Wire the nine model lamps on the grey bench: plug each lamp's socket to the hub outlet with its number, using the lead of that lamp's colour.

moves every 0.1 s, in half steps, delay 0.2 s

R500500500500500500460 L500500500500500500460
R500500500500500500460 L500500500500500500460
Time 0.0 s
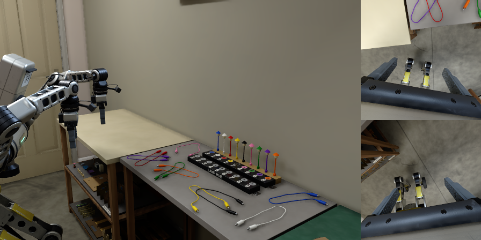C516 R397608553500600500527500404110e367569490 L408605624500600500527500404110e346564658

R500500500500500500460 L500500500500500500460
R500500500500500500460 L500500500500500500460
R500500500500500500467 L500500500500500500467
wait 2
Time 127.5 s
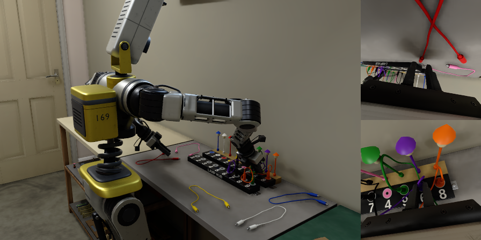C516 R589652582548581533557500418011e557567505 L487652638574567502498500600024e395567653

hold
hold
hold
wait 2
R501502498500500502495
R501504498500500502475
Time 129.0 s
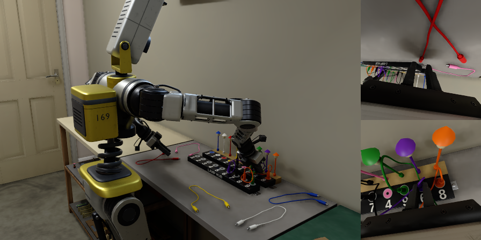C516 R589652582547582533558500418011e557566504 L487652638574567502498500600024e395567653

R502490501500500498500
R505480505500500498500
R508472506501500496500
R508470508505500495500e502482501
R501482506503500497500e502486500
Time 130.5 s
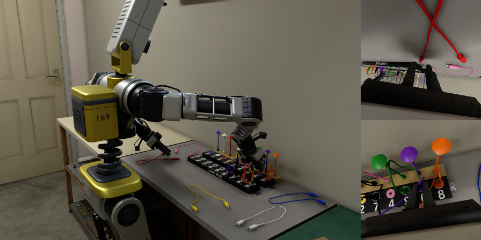C516 R589648582547582533558500418011e558564504 L487652638574567502498500600024e395567653

R500490500
R500478500
R500474500
R500474500
R500474500
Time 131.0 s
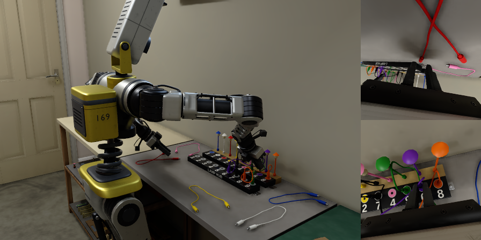C516 R589645582546582533558500418011e558563503 L487652638574567502498500600024e395567653

R499476502
R489486507
R479496509
R476500512e499496513
R478504511
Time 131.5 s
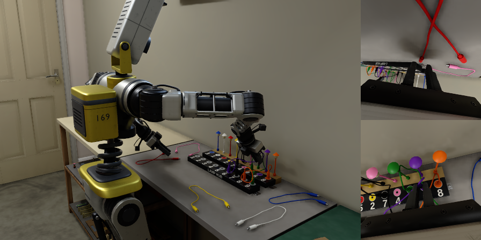C516 R587640583547582533558500418011e559559502 L487652638574567502498500600024e395567653

R485514506
R494524501
R500528500
R500530500
R500530500
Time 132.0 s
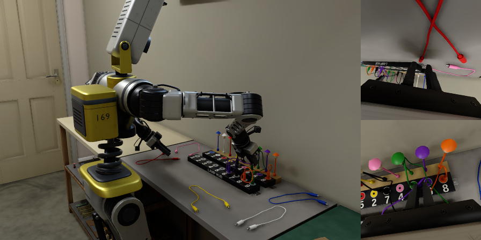C516 R583644584547582533558500418011e558561504 L487652638574567502498500600024e395567653

R502526500
R511516495
R521504491
R526500488e501492496
R524498488
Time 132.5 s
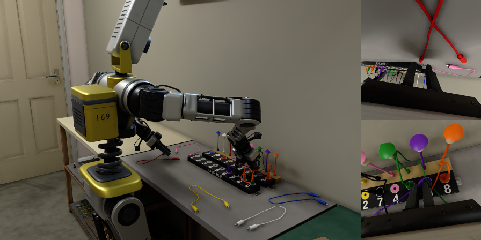C516 R585650584547582533558500418011e557565505 L487652638574567502498500600024e395567653

R513498493
R505500497
hold
hold
hold
R500500502
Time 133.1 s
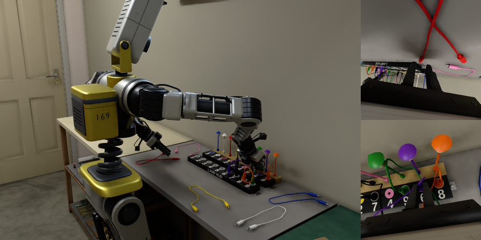C516 R589650582547582533558500418011e558564504 L487652638574567502498500600024e395567653

R500504502
R498510500
R498512499
R500514498
R499516496499500502500
R497520497
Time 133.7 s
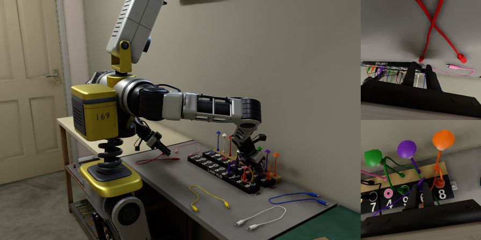C516 R589651582547582533558500418011e557565505 L487652638574567502498500600024e395567653

R497522495
R496524493497500505500
R496532493
R494538491
R493544489495500505500
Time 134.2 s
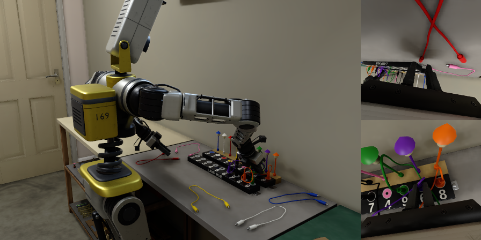C516 R589653582547582533558500418011e557567505 L487652638574567502498500600024e395567653

R493550489
R493552487
R493552487494500510500
hold
hold
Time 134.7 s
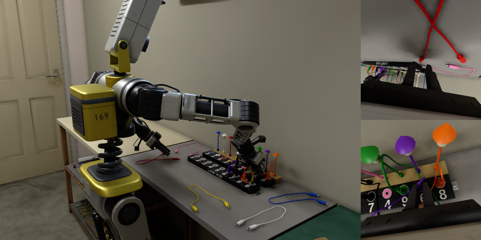C516 R589653582548581534558500418011e557568505 L487652638574567502498500600024e396567653

R496536493495500505500
R497522495497500503500e500500508
R500510498
R502498501499502502500
R502496501
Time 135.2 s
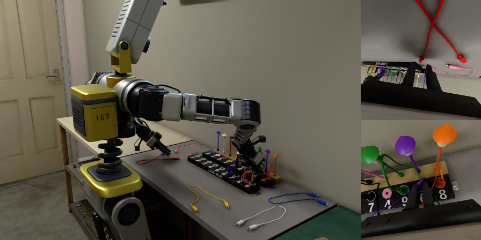C516 R589653582547581534558500419011e557567505 L487652638574567502498500600024e395567653

R502496501502500500514
hold
R500498500
hold
hold
